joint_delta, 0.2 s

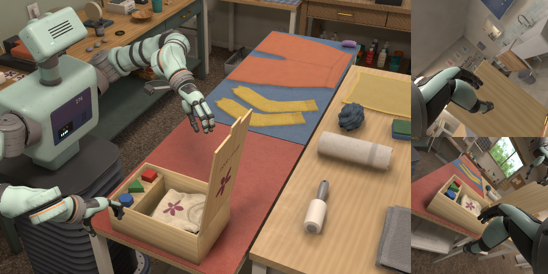R joints 94 99 -84 102 163 -66 -44, 476 -309 192, 6 16 -98, 34 92 17, 60, tips 12 3 105, 17 76 105, 3 76 105. L joints 120 35 -73 72 84 -61 65, 635 -84 387, 42 -23 -88, -77 42 -47, 42, tips 13 -12 105, 18 -66 105, 4 -66 105. Torso joints 219. Base. Camera 1074 -869 1004, -39 71 -58, 89 46 -3

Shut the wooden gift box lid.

R500500500500500500500501t500500500i500500500m500501500 L518479509440497501479500t500500500i500500500m500500500 B500500500
